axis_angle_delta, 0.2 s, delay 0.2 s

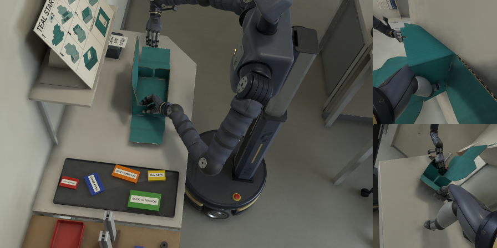R 495 -383 39, -2 34 -94, -6 94 34, 73, tips 15 3 124, 21 90 125, 4 90 125, -12 91 122, -27 93 108. L 485 58 35, 81 8 -58, 1 99 14, 0, tips 16 -39 124, 21 -52 126, 5 -49 124, -12 -45 121, -27 -47 109. Base. Camera 329 1092 1531, -3 -55 -83, -99 -10 10

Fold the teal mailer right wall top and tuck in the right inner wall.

right position: -0.2 5.2 3.1; rotation: 1.00 0.08 0.00 14.4; gripper: 7.3; thumb: 0.0 0.0 0.1; index: 0.0 0.0 0.0; middle: 0.0 0.2 0.0; ring: 0.0 0.1 0.0; little: -0.1 0.0 0.0
left position: 0.2 0.3 -0.6; rotation: 0.52 -0.85 -0.09 0.7; gripper: 0.0; thumb: 0.0 -3.3 -1.7; index: -0.3 2.5 -1.3; middle: 0.0 0.6 -0.3; ring: 0.0 0.2 0.0; little: 0.0 0.0 0.0
base: 0.0 0.0 0.0
